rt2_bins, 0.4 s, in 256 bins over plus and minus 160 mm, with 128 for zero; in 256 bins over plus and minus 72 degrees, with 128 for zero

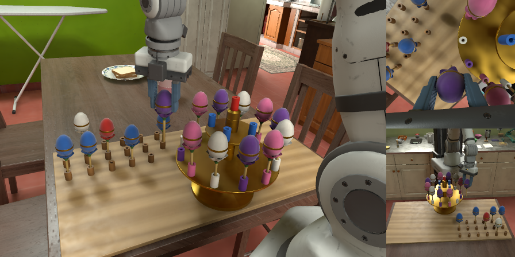R 503 -118 259, 5 -9 -100, -90 -43 0, 40. Base. Camera 77 297 535, 55 -68 -49, -75 -66 7

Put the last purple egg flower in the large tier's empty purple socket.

0 99 116 129 128 128 128 174 128 128 128
